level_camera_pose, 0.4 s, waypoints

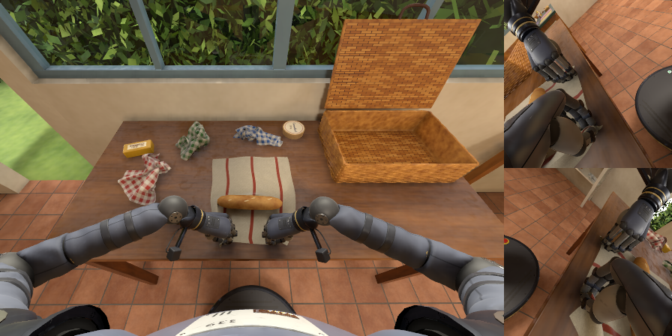R 81 650 201, 0 100 0, -100 0 0, 0, tips 16 43 120, 21 59 124, 4 58 124, -12 57 122, -27 59 109. L -99 650 204, 0 100 0, -100 0 0, 3, tips 16 -41 121, 21 -57 123, 4 -62 124, -13 -58 121, -27 -60 109. Base. Head 0 52. Camera 664, 0 79 62, 100 0 0
R520663300500600500400500500000t500500500i500500500m500500500r500500500l500500500 L475663301500600500400500500003t500500500i500500500m500500500r500500500l500500500 B500500500 E500500

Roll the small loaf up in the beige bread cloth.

R520663300501600500400501500000t500503500i500495499m500498500r500497500l500497500 L476663301499600500400499500000t500495500i500504499m500504500r500503500l500503500
